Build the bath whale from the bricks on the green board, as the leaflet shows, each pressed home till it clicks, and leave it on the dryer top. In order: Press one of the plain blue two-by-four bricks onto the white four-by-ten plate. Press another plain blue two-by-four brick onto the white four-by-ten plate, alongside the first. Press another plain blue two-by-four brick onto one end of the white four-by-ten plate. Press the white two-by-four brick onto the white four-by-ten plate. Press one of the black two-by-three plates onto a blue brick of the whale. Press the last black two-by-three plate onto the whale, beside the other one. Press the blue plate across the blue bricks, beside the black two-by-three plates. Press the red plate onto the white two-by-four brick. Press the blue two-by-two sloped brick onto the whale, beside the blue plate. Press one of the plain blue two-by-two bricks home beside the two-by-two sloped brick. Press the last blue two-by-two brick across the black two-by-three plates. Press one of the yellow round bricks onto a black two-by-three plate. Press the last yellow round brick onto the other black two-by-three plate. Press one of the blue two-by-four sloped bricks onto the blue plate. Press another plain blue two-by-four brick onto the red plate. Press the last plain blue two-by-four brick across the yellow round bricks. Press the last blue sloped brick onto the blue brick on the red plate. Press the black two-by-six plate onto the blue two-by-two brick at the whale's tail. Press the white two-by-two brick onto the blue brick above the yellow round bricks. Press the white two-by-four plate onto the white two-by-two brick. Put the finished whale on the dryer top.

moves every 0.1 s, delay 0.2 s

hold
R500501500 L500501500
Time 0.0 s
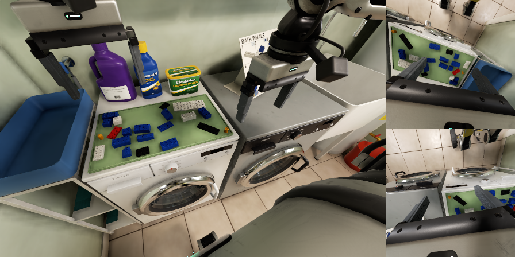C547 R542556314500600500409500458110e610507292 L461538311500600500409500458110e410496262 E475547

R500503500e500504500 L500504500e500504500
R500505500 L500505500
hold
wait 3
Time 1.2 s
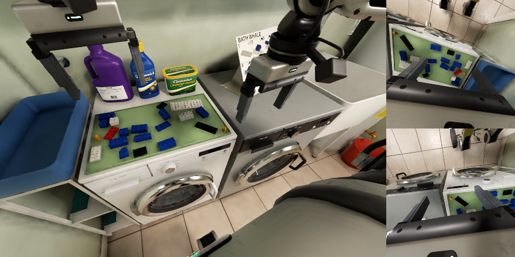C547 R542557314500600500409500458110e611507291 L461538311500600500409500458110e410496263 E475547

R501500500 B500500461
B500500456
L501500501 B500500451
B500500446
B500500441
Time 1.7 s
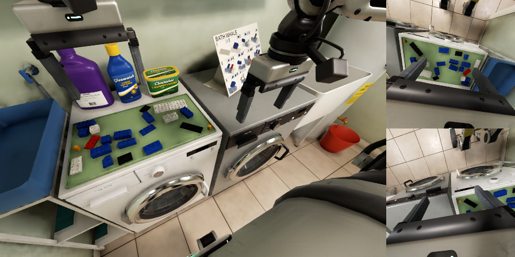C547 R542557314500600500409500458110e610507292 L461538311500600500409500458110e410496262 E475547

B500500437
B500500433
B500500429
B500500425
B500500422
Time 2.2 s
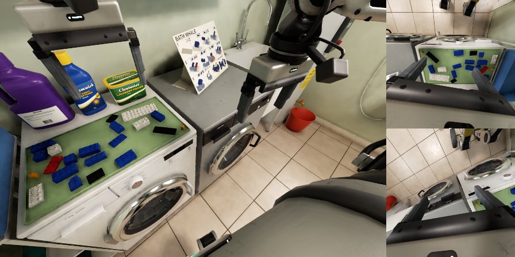C547 R542557314500600500409500458110e611507292 L461538311500600500409500458110e410496262 E475547

R501500499 B500500420
B500500418
B500500416
B500500415
B500500414
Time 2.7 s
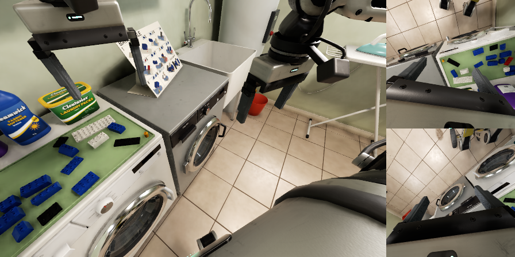C547 R542557314500600500409500458110e611508292 L461538311500600500409500458110e410496262 E475547

B500500413
B500500413
L501500500 B500500413
B500500414
B500500415
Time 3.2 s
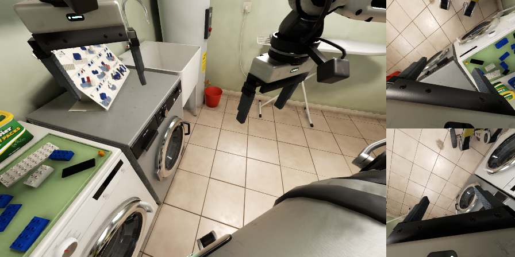C547 R542557314500600500409500458110e611508292 L461538311500600500409500458110e410496262 E475547

B500500416
B500500418
B500500421
B500500424
B500500426
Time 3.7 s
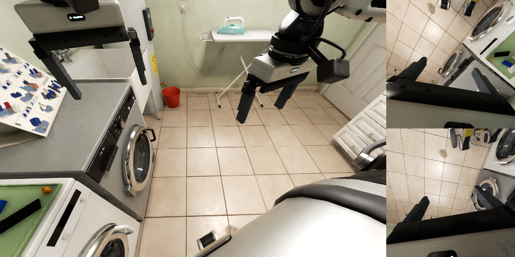C547 R542557314500600500409500458110e613508288 L461538312500600500409500458110e411496265 E475547

B500500430
B500500434
L499500499 B500500438
B500500442
R499500501 B500500447
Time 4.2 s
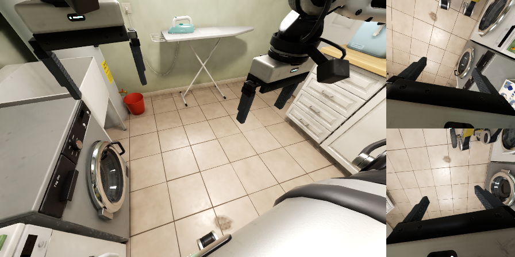C547 R542557314500600500409500458110e611508292 L461538312500600500409500458110e410496262 E475547

B500500452
B500500457
B500500463
B500500468
L499500500 B500500474
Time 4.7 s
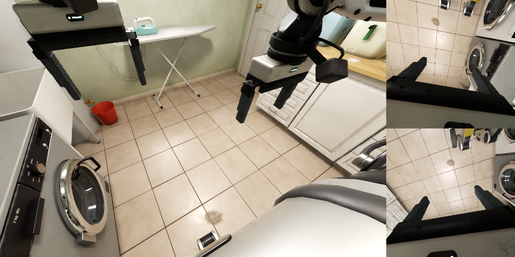C547 R542557314500600500409500458110e610507292 L461538311500600500409500458110e410496262 E475547

B500500480
B500500486
R499500500 B500500492
B503500497
B512500500
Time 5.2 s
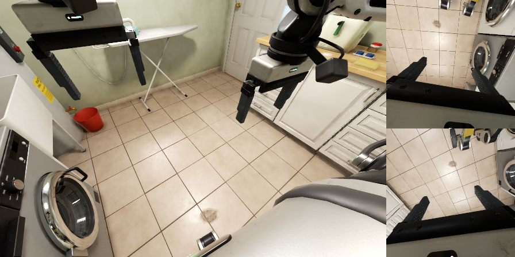C547 R542557314500600500409500458110e610507292 L461538311500600500409500458110e410496262 E475547

B528500501
B543500501
L498501503 B552500501
B555500500
B551500500
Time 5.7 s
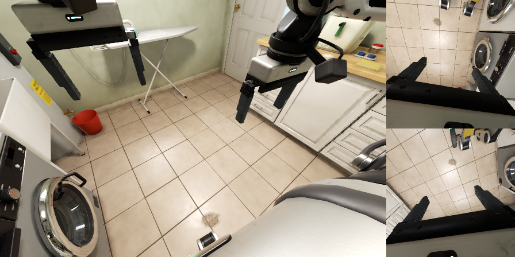C547 R542557314500600500409500458110e610507292 L461538311500600500409500458110e409496263 E475547

B542500501
B528500501
hold
B501500505
B498500514
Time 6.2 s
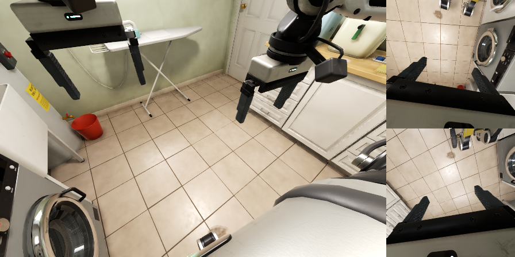C548 R542557314500600500409500458110e611507291 L461538311500600500409500458110e410496261 E475547

B499500525
B500500535
R499500500 B500500544
L499500499 B500500553
B501500561
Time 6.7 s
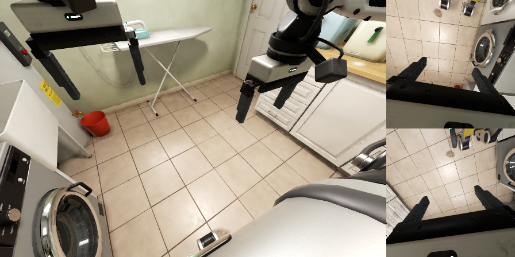C548 R542557314500600500409500458110e610507292 L461538311500600500409500458110e410496262 E475547

B501500567
R499500501 B500500572
B500500577
B500500580
B500500582
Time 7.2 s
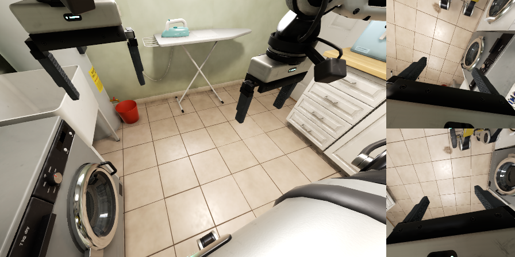C548 R541557314500600500409500458110e610506292 L461538311500600500409500458110e409496262 E475547

B500500582
B500500580
B500500578
B500500574
B500500569
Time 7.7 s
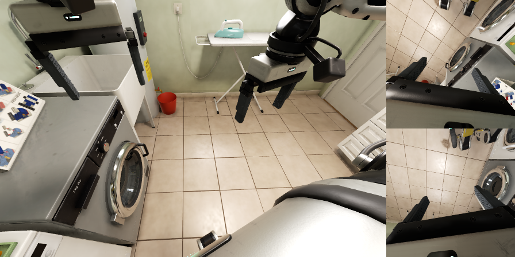C547 R541557314500600500409500458110e608506295 L461538311500600500409500458110e408496259 E475547

B500500563
B500500556
B500500547
B500500538
R501500499 B500500528
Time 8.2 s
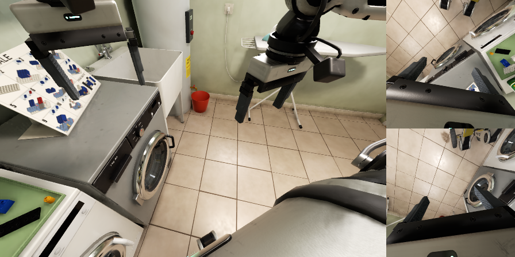C547 R541557314500600500409500458110e608506294 L461538311500600500409500458110e408496260 E475547

L501500500 B500500518
R501500500 B500500508
hold
hold
hold
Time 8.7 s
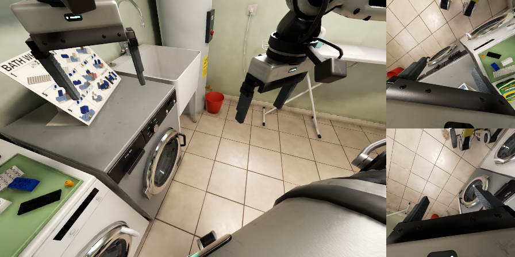C547 R542557314500600500409500458110e610507292 L461538311500600500409500458110e409496262 E475547

hold
E506498
E526492
E556483
E590473
E619464
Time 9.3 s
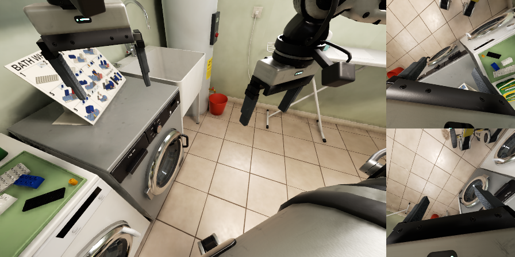C547 R546557311500600500407500463110e613507286 L465538313500600500407500463110e411496267 E478546

E637458
E643456
E636459
E615465
E584474
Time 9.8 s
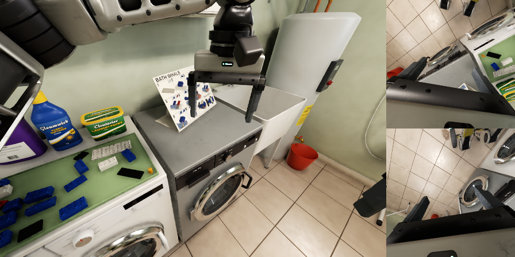C537 R583561272500600500402500520110e626511213 L516542317500600500402500519110e446500307 E511536

E548485
hold
hold
hold
hold
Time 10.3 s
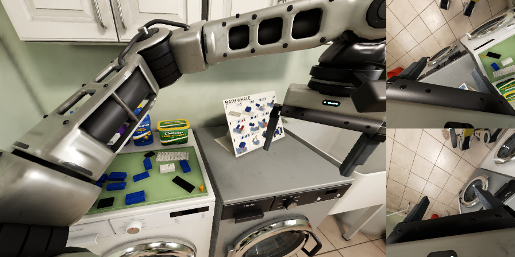C529 R594564231500600500420500559110e608514160 L553545300500600500419500559110e485503322 E536529

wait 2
L488500505500497500460
L475500511500494500460
L463500517500491500471
L456500519500489500500
L453500520500488500500e451503511
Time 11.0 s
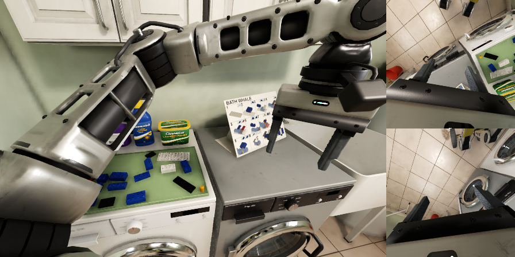C529 R594564231500600500420500560110e608514160 L550546302500600500418500557074e480504324 E536529

L452500521500488501500e450504507
L452500522499488501500e451507504
L453502522499488501500e451511502
L453503523500489500500e452512499
L453505523500489500500
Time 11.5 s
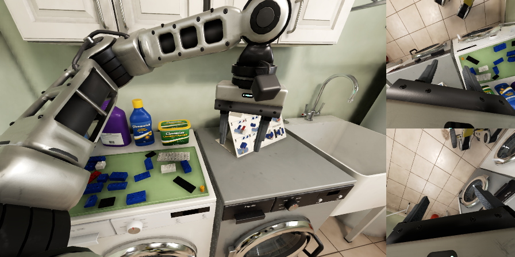C529 R594564231500600500420500560110e608514160 L526545312500600500408500539060e455506329 E536529

L454507524500489501500
L455509525500489501500
L456510525500489501500
L456511525500489501500
L457513526500490501500
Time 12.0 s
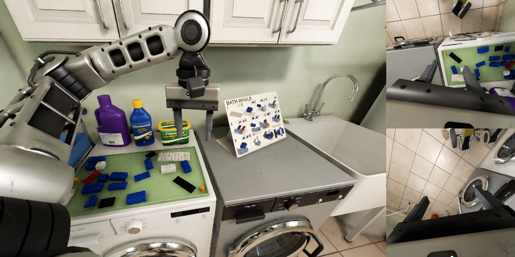C529 R594564231500600500420500560110e608514160 L499549327501600500402501517060e430515328 E536529

L457514527501490501500
L458516527501490500500
L458516527500490500500
L459516527500490500500
L459517527500490501500
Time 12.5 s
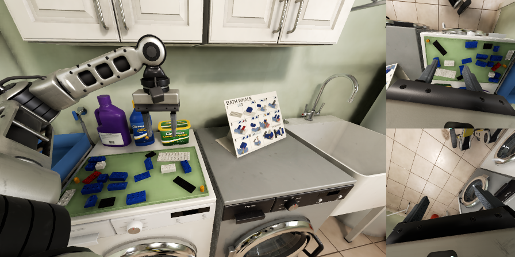C529 R594564231500600500420500560110e608514160 L476556341500600500400500498060e412527320 E536529

L459516527501490501500
L461515526501491500500
L469513521500492500500
L478510515500494501500
L489505508
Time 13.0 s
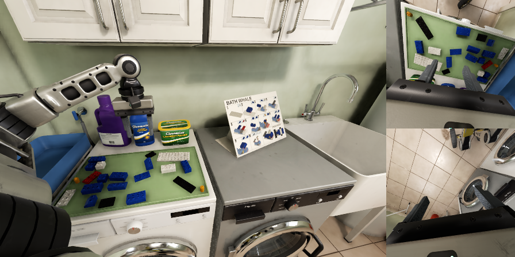C529 R594564231500600500420500560110e608514160 L456564354500600500402500481060e402534312 E536529

L497502502
hold
hold
L500500500
hold
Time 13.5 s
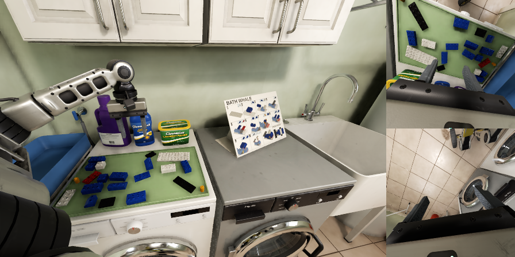C529 R594564231500600500420500560110e608514160 L448567359499600500403499475060e401535310 E536529

L498501499500500499516
L490508496
L480516492500501500500
Re500500501 L469523487500502500500e482517474
L462528485500502500500
L460531484500502500500
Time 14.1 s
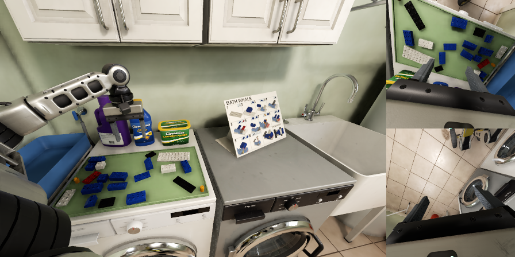C529 R594564231500600500420500560110e608514160 L444571358500600500403500475076e398537307 E536529

L459532483500502500500
L459531483500502500500
L459531483500502500500e489516463
L459531483500502501500e492515465
L461531484500502501500
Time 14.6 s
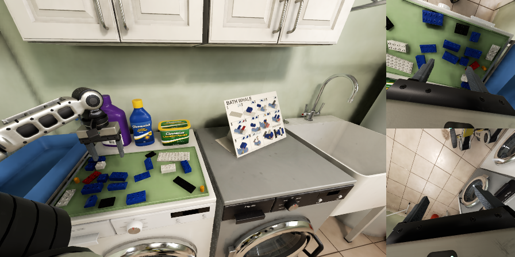C529 R594564231500600500420500560110e608514160 L423587349501600500402501479076e388546288 E536529

L469530487500502500500
L480529492500501500500
L489526496
L496522498e500505495
L499513499
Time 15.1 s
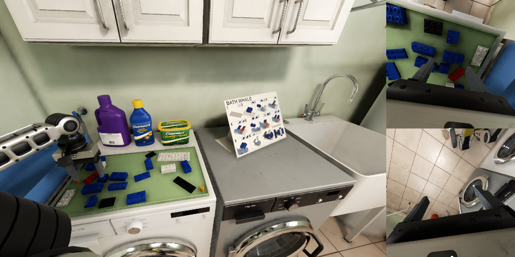C529 R594564231500600500420500560110e608514160 L405603342500600500402500483076e385551273 E536529

L500505501
hold
hold
hold
L500506499
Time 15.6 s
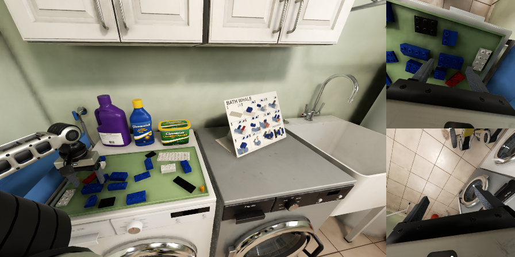C529 R594564231500600500420500560110e608514160 L404610342500600500402500482076e385552272 E536529

L500513499
L500516500
L500515500
L500510500
L500504500
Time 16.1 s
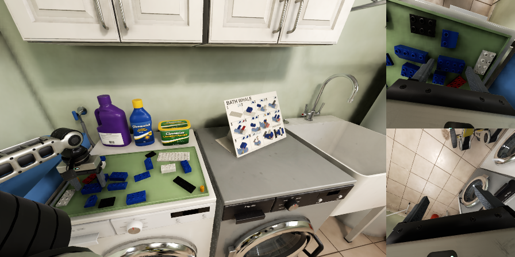C529 R594564231500600500420500560110e608514160 L404615342500600500402500482076e385553273 E536529

L500501500
hold
hold
L500500500500500500460
L500500500500500500460
L500500500500500500460
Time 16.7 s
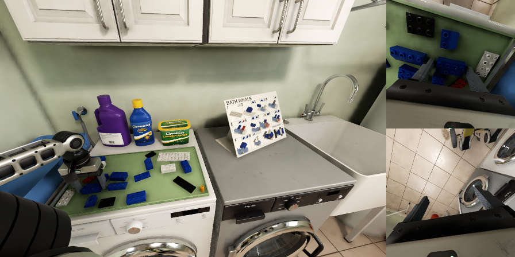C529 R594564231500600500420500560110e608514160 L404617342500600500402500482076e385553273 E536529

L500500500500500500490
L500500500500500500490
L500500500500500500490
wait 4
L501488501
L505475503e500499502
L516470511500501500500e502498514
L527472519e504494526
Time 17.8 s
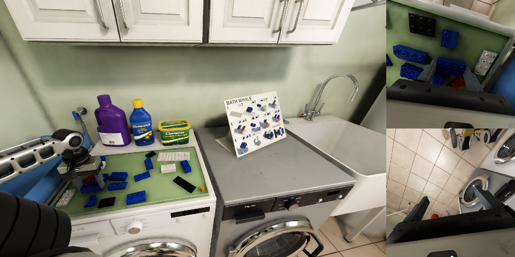C529 R594564231500600500420500560110e608514160 L404615342500600500402500482062e385552273 E536529

L536482525500502500500e507491536
L541493528500503500500
L542499529500503500500
L542500529500503500500
L543500529
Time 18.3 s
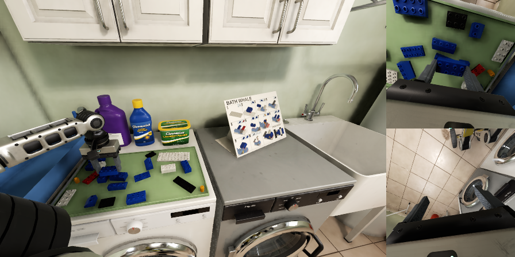C529 R594564231500600500420500560110e608514160 L422604353500600500401499486062e388549287 E536529

L543500529500503499500
L543500529500503499500
L542500530501503500500
L542500530501503500500
L543500529500503500500
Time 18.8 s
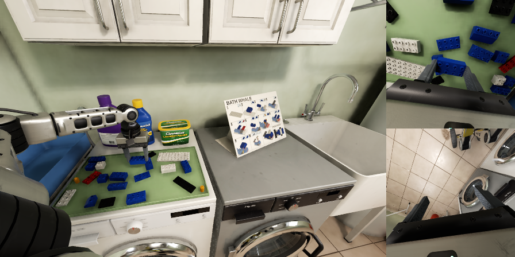C529 R594564231500600500420500560110e608514160 L445604369500600499400500491062e400538310 E536529

L543499529500503500500
L543499529
L542500529501502499500
L541501528501503499500
L534507524501503500500
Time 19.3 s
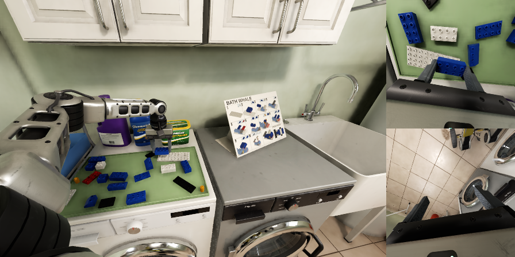C529 R594564231500600500420500560110e608514160 L468604384500600499400500495062e423532328 E536529

L526514517e537507511
L514519510e525508507
L505518504
L500513501
hold
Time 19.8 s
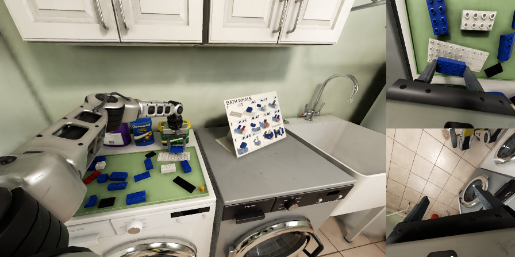C529 R594564231500600500420500560110e608514160 L481610393500600500400500498062e444535335 E536529

hold
L500500500
hold
L500500500
hold
L500501500500501500500
L499503500
L499503501
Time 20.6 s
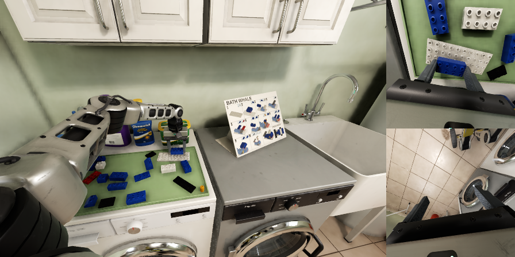C529 R594564231500600500420500560110e608514160 L482612393500600500400500498062e445536335 E536529

L500502501
L500502500
hold
hold
hold
